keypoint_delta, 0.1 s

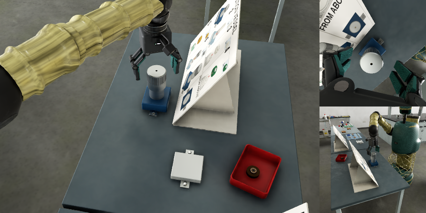R -14 662 789, 0 100 0, -97 0 -25, 104. Base. Camera 794, 0 72 70, 100 0 0

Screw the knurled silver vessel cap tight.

R488463492517493513506508497 B500500500
